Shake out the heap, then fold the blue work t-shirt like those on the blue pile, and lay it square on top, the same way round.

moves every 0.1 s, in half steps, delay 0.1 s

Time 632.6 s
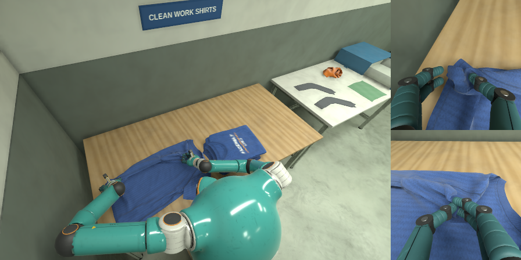C550 R493765415448559562577501564000t500494646i512502647m488506647e595746389 L383759361450577539567506574046t500532646i512469647m488469647e407673277

L498476500502480476500
L500486502499474480500
L500492504499472482500
R500500502 L500492504499472482500
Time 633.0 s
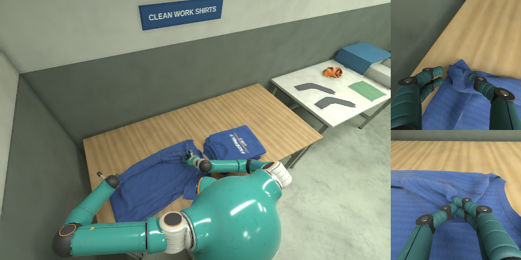C550 R493765415448559562577501564000t500494646i512502647m488506647e595746389 L383756362457585532553495584046t500532646i512469647m488469647e407670278

L500492504499472482500
L498490504499472484500
L498492504499472484500
L498494504499470482500
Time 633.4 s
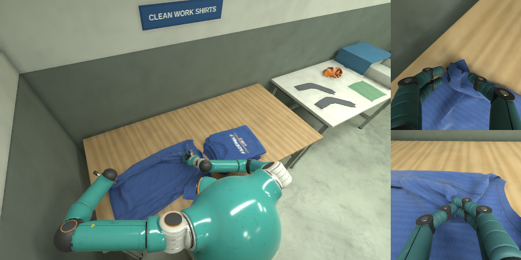C550 R493765415448559562577501564000t500494646i512502647m488506647e596746389 L384754362463590523533490594046t500532646i512469647m488469647e407670282

L496494506499470482500
L496496506499472484500
L498496506499472484500
L496496506499472484500e499498522
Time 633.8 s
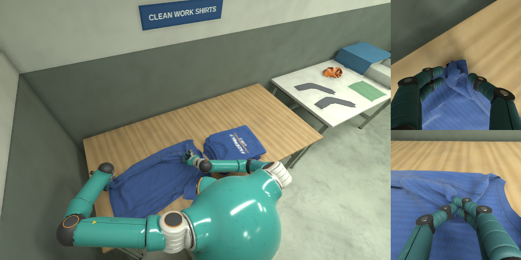C550 R493765415448559562577501564000t500494646i512502647m488506647e596746389 L383753363471595515510487599046t500532646i512469647m488469647e407671286

L497496508499472482500
R500500500 L497496510499472482500
L497496510501472484500
L497498510501472484500
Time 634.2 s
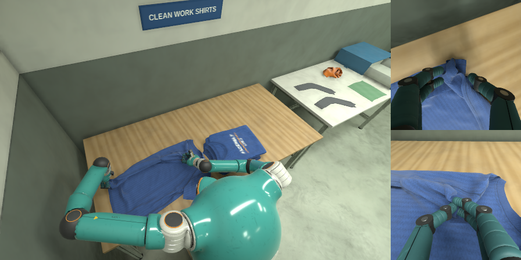C550 R493765415448559562577500564000t500494646i512502647m488506647e595746389 L383752365481598510487488598046t500532646i512469647m488469647e407672291

L495500510499472482500
L495500512499472482500
L495500510499474486500
L497500510499478488500
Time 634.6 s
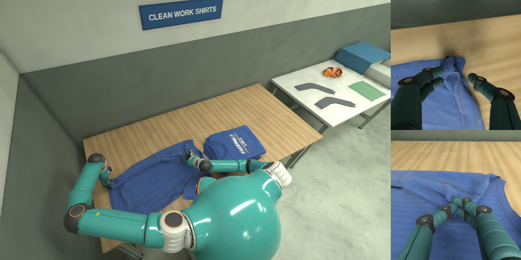C550 R493765415448559562577501564000t500494646i512502647m488506647e595746389 L382752368492599507466491594046t500532646i512469647m488469647e407674296

L499500508499484490500
L498500506500490494500
L498500502500494496500
hold
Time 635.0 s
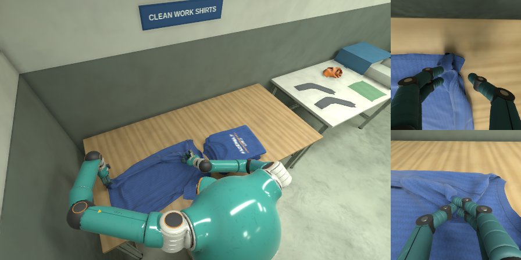C550 R493765415448559562577501564000t500494646i512502647m488506647e595746389 L382752369497600506457494590046t500532646i512469647m488469647e407675298

hold
L498504498498500500500t500495500i500505500m500504500
L496506494496500498500t500494500m500505500
L496512492494500498500t500494500i500505500m500505500
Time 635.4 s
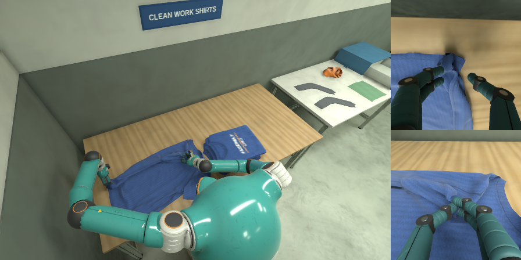C550 R493765415448559562577501564000t500494646i512502647m488506647e595746389 L382752368498600504457495590039t500529646i512472647m488472647e407676299

L495516488492498497500t500497499m500502499
L493520488490498495500t500489497i500508498m500508498
L491522489490498495500t500499500i500502500m500502500
L493524490490498495500
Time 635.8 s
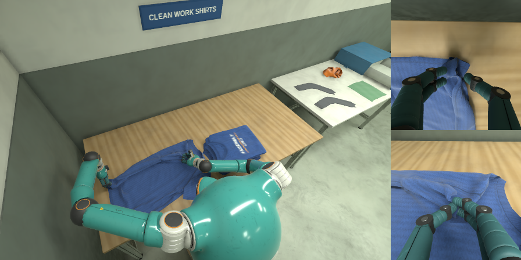C550 R493765415448559562577501564000t500494646i512502647m488506647e595746389 L380757366501600497456503590026t500521644i512478646m488478646e408678302

L496522494490498495500i500498501
L498522496490498497500
L498524498494498496500
L498524498
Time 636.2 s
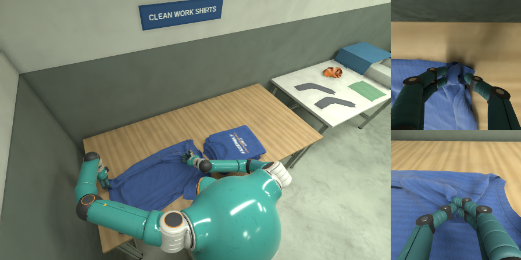C550 R493765415448559562577501564000t500494646i512502647m488506647e595746389 L380762365505599491455510588031t500525646i512477647m488476646e409682307

L500520500
L498514500
L500512500
hold
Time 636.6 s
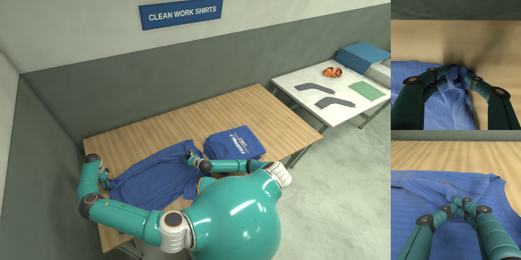C550 R493765415448559562577501564000t500494646i512502647m488506647e595746389 L379765365505599491454511588031t500525646i512477647m488476646e410684308

hold
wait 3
L500498500
hold
hold
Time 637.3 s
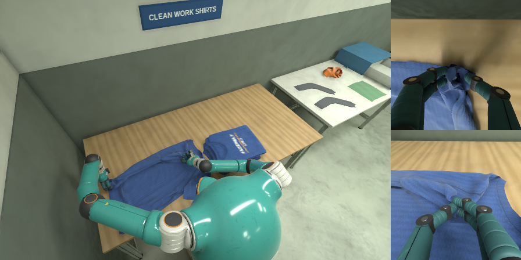C550 R493765415448559562577501564000t500494646i512502647m488506647e595746389 L380765365505599491454511588031t500525646i512477647m488476646e410684308

hold
Lt500495500i500505500m500505500
hold
Lt500495500i500506500
Lt500495500i500506500m500505500
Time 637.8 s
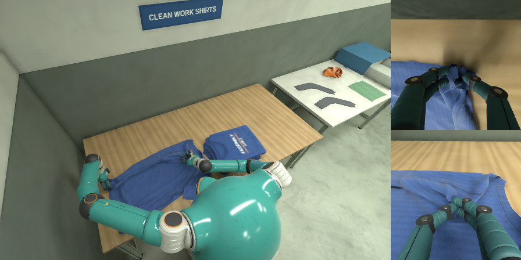C550 R493765415448559562577501564000t500494646i512502647m488506647e595746389 L380765365505599491454511588022t500520646i512481647m488480646e410684308

Lt500495500i500506500m500505500
Lt500495500i500506500m500505500
Lt500495500i500506500m500505500
Lt500495500i500506500m500505500
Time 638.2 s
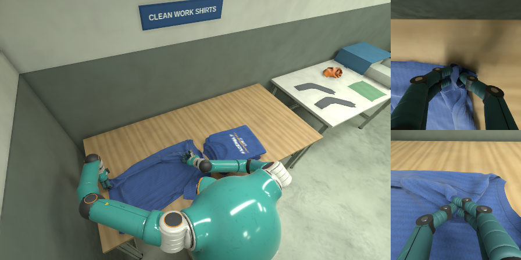C550 R493765415448559562577501564000t500494646i512502647m488506647e595746389 L380765365505599491454511588011t500514646i512488647m488485647e410684308

Lt500495500i500506500m500505500
Lt500494500i500506500m500505500
Lt500494500i500506500m500505500
Lt500494500i500506500m500506500
